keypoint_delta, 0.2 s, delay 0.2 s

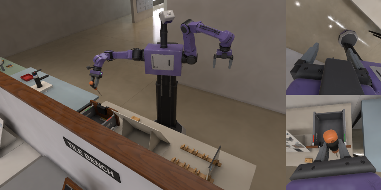R -455 817 1383, -26 82 -51, -89 0 46, 33. L 520 658 1280, 0 100 0, -97 0 25, 94. Base. Camera 1157, -4 56 83, 100 6 0

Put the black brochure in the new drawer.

R500500500491500504510500494 L500500500501500501501500501 B537501537
